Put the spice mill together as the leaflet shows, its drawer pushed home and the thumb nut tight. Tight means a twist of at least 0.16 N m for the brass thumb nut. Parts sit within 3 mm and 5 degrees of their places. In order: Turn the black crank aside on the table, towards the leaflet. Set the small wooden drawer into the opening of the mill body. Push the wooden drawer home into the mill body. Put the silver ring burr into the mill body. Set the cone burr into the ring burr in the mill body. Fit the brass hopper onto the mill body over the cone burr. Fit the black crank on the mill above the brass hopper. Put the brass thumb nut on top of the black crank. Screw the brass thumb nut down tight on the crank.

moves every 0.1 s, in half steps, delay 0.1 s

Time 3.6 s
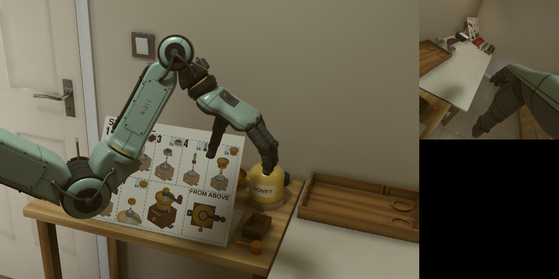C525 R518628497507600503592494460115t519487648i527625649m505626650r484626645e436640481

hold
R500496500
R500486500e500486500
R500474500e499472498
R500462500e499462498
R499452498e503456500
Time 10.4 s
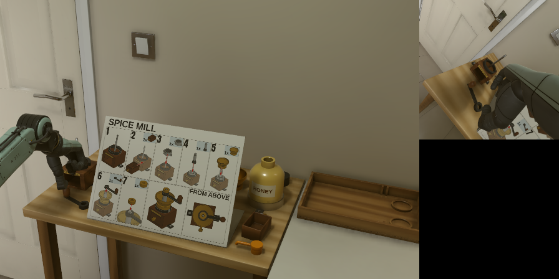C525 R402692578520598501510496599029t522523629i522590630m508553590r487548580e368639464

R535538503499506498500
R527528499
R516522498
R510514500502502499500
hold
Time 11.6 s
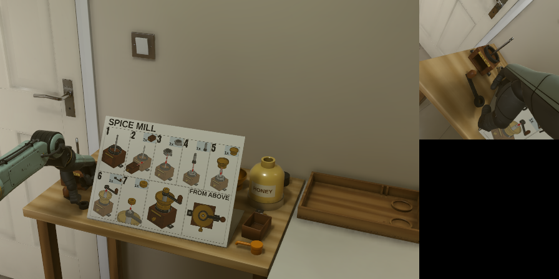C525 R410703579521598500514497599029t522523629i522590630m508553590r487548580e370638467

R503544498i501495500
R503536500t501504500i501495500
R502526499t500504500i500495500
R500516497i500495500
R499508498t500503500i501495500
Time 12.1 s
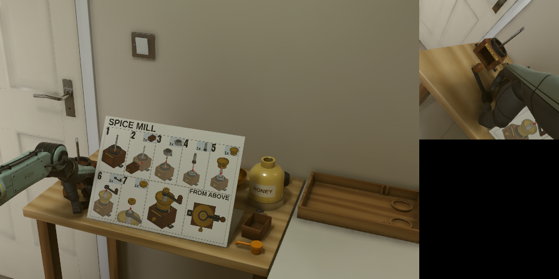C525 R410713579521598499514498599020t522528629i523582630m508553590r487548580e371638469

Rt500503500i501495500
Rt500503500i501495500
Rt500503500i500495500
Rt500501499i500497499m500500499r500500499
Rt500508497i501492496m500500496r500500497
Rt501515494i502486493r500500496
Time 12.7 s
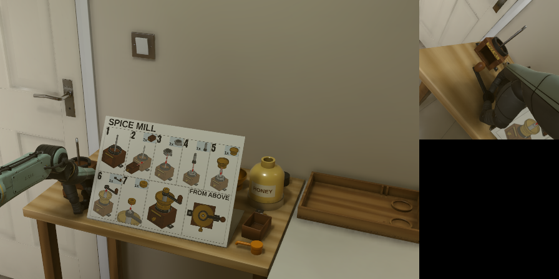C525 R410714579521598499514498599013t522532629i524576631m508553590r487548580e371638469

Rt502516493i503485492m500500496
R498496501500502500500t502518493i504483492m500500496r500500496
R488480501500510500500m500500496
R473460501500520500500m500500496r500500497
R462450497498530501500i500482491m500500496r500501497
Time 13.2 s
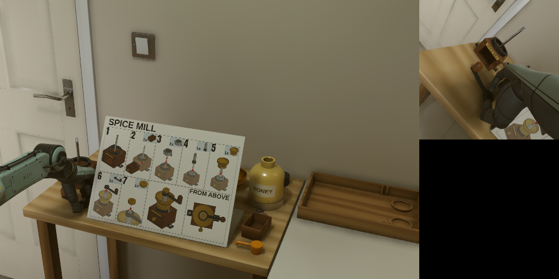C525 R409712579521598498517498598010t522535629i527575631m508553583r487549574e370638469

R457446493498538501500
R459448487498544501500i500482490m500500497r500501497
R466454476497552500500m500500497r500501497
R477464470497558500500
R493484472499562498500m500501498r499501498
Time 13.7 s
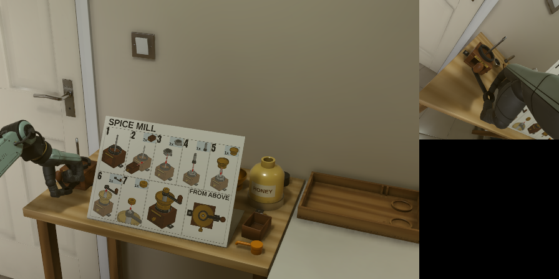C525 R399699575518598490553499585011t522534629i523575631m508553578r487550570e366639467

R508506481499566498500
R513526494497566500500
R515538506497564500500
R511540514499556498500
R507536515500550500500
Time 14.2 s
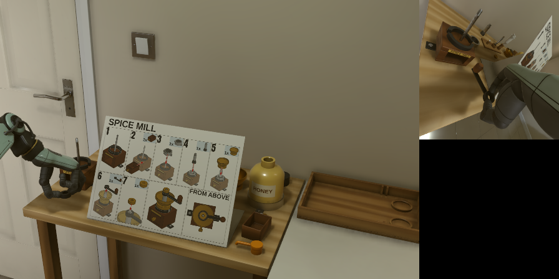C525 R399701571509598482592499540011t522534629i523575631m508554576r486551568e365635480

R503532513500542500500
R503528510500534500500
R501524507500526500500
R501522504500520500500
R501520504500512500500
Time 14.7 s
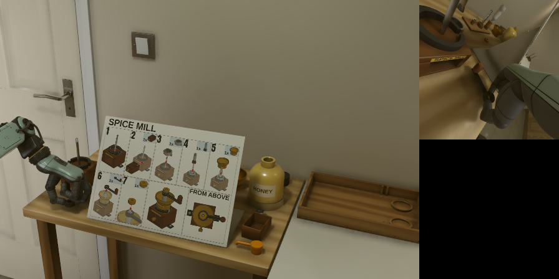C525 R400710574502598479600498503011t523534629i523575631m508554576r486551568e365627499

R501514502
R500508500502502499500
hold
hold
hold
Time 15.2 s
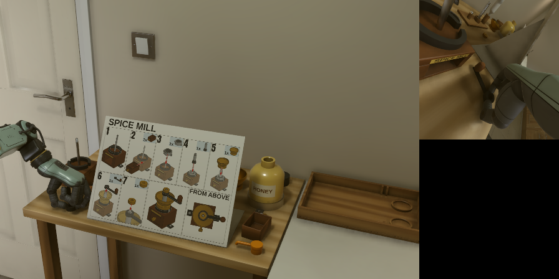C525 R400714574502598480600497497011t523534629i523575631m508554576r486551568e366624503

Rt501509496i502490495
Rt500500501i500499500
Rt500499500i500501500
Rt500499500
Rt500499499i500501499
Rt500498500i500501500
Rt500495500i499505500m500500501r500500501
R500496500t500491500i499510499m500499506r500498506
R500478500t499491499i498514498m500498509r500499506
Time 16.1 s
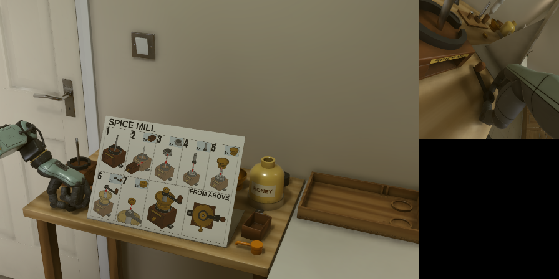C525 R400714574502598480600498497016t523531630i523578631m508554576r486551568e366624503

R500456500t499496499i499508499m500498509r501499507
R500438500i500502500m500500507r501499506
R500430500i500498501m500501505r500499505
R502434499498500501500t500501500
R500444500i500499500r500500502
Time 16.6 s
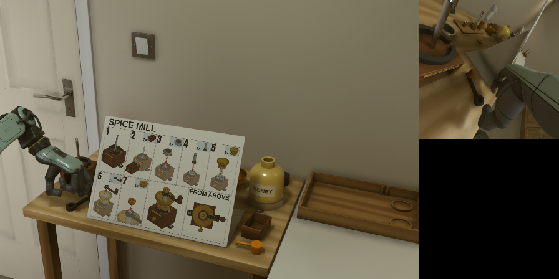C525 R400701574502598480600498497028t522524628i522589630m508552588r487548578e365627498

R500458500
R500466500
R500476500
R500484500
R500492500
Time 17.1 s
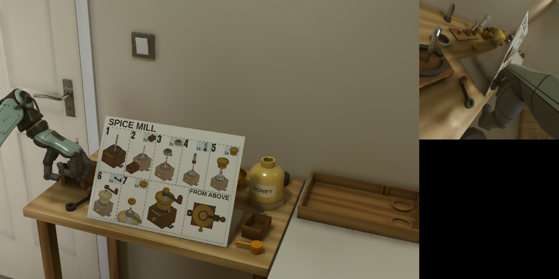C525 R400690574501598480600498497027t522524629i522588630m508553589r487548580e365628497

hold
hold
hold
Rt501498504i500504506m500500505
Rt501489515i501515517m499502525
Rt500475520i505528519m498527549
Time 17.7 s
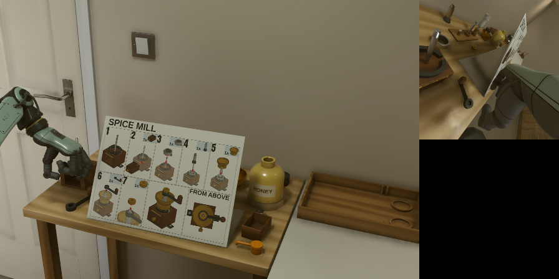C525 R400689574501598479600498497029t522523631i522591634m508552592r487548580e365628497

Rt501467514i507530511m500564552
Rt498474504i506517503m501562534
Rt497487499i505505500m502542512
Rt497495499i503505499m501520501
hold
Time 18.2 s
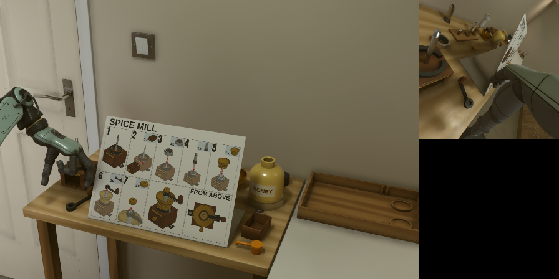C525 R400689574501598479600498497113t520488648i530622650m508618651r487548580e365628497

hold
R489480496500494500500i501504499
R473462488500486497500
R461460470502474496500i500502499
R456468448501466494500i499500500
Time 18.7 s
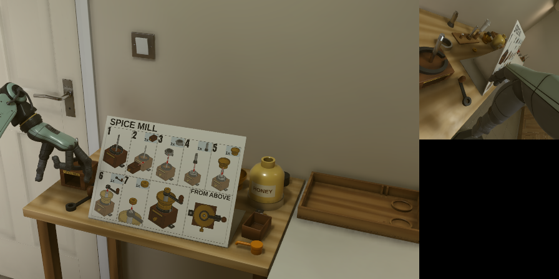C525 R397684573504598480600497505115t520487647i531626649m508625650r487548580e364630494

R474472429500468497500
R497474418500470500500
R507474418498472501500
R503466419498474501500i500499500
R495464425498474504500
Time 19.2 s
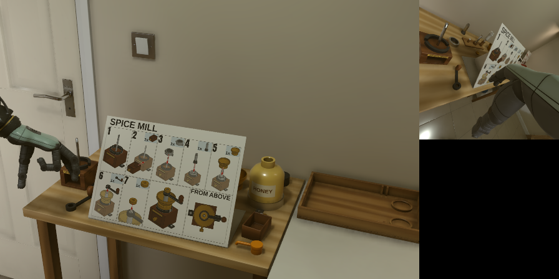C525 R393675553511598483594495533115t520487647i530626649m508625650r487548580e363638467

R486472437497476502500
R484480447496480501500
R485488458496484501500
R489494470498488501500
R494498479498492501500
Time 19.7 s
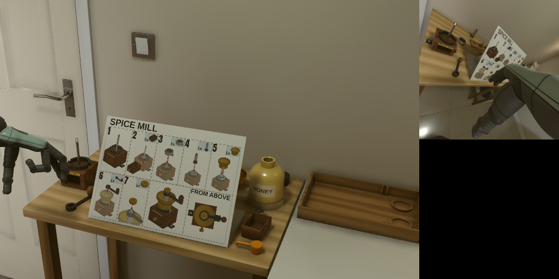C525 R390669538512598484586498551115t520487647i530625649m508625650r487548580e364640448

R496498488498494501500
hold
R500500500
hold
hold
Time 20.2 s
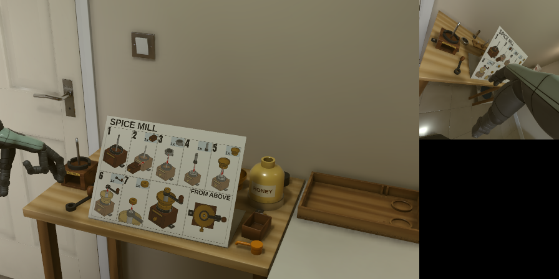C525 R389669536512598484584498554115t520487647i530625649m508625650r487548580e364640444

hold
B501500499
B505500494
B510500486
B516500477
B521499470
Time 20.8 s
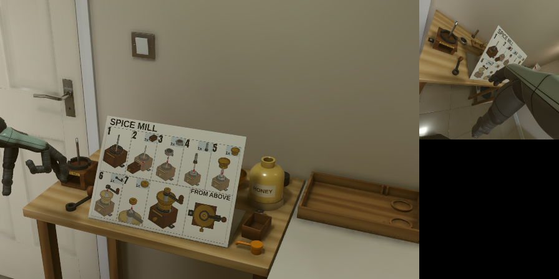C525 R392668537512598484585498553115t520487647i530625649m508625650r487548580e365640446

R504502502 B526499463
B531499458
B535498452
B539498446
B542498443
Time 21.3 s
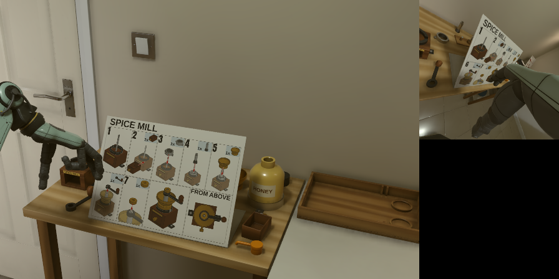C525 R415669543510598482592498539115t520487647i530625649m508625650r487548580e375640457

B545498440
R503500500 B546497436
B547497434
B548497434
B548497435
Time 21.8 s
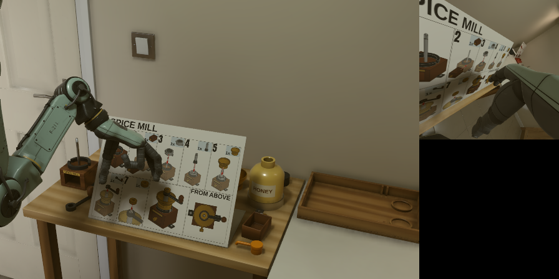C525 R454669546505598480599498517115t520487647i530625649m508625650r487548580e394640472

B548497435
B546497438
B544497440
B541497444
B537498449
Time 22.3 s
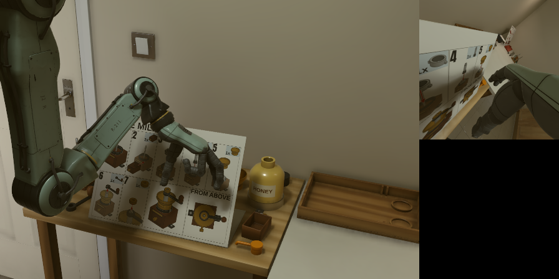C525 R494669540500598479600499492115t520487647i530625649m508625650r487548580e417640482

B533498455
B530498460
B525498466
B520499474
B514499481
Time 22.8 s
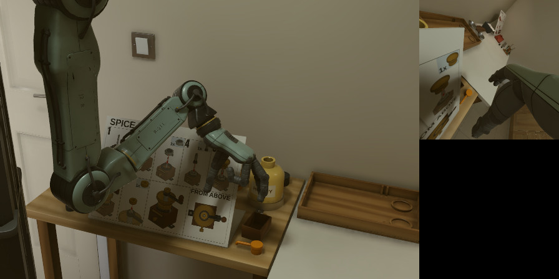C525 R520669530496598480597499475115t520487647i530625649m508625650r487548580e435640486

R496498502 B509499487
hold
hold
hold
hold
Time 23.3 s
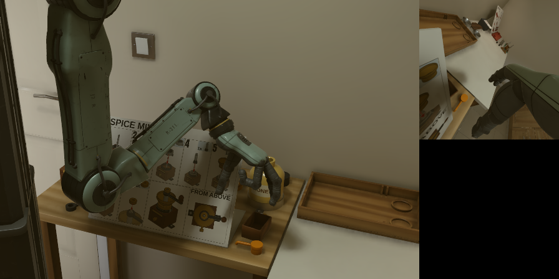C525 R525669527496598480596498471115t520487647i530625649m508625650r487548580e439640487

hold
hold
hold
hold
B500500500
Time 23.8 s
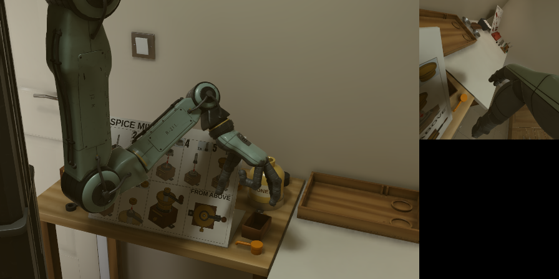C525 R525669527496598480596498471115t520487647i530625649m508625650r487548580e439640486

E502500
E514501
E539503
E570505
E602507
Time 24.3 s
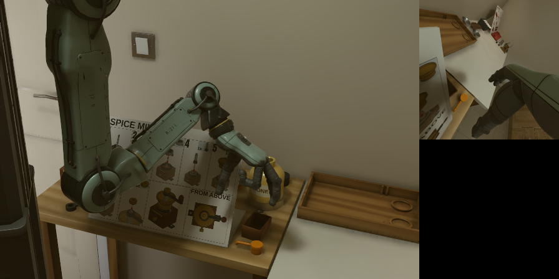C525 R525669527496598480596498471115t520487647i530625649m508625650r487548580e439640486

E627509
E645511
E654512
E653511
E641510
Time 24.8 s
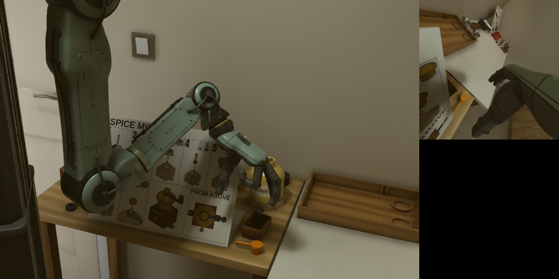C525 R525669527496598480596498471115t520487647i530625649m508625650r487548580e439640486

E621509
E593507
E559505
hold
hold
